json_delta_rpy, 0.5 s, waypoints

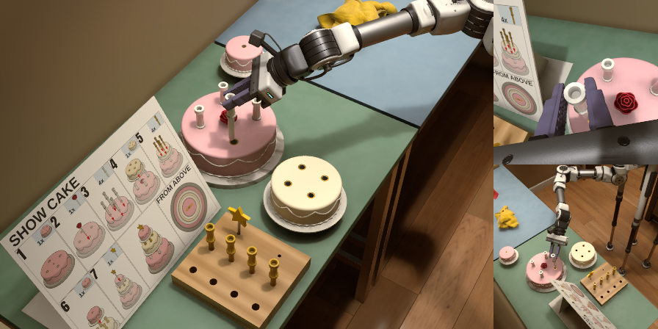R 786 431 221, 47 64 -61, 80 -59 -1, 21. Base. Camera -121 974 1199, 56 -36 -75, -55 -84 -1

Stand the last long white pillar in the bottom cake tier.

{"arm": {"position": {"x": 4.1, "y": -6.9, "z": -4.6}, "rotation": {"roll": -0.2, "pitch": 0.1, "yaw": -0.1}, "grip": 0.14}, "base": {"forward": -0.2, "left": 0.2, "turn_left": 0.0}}
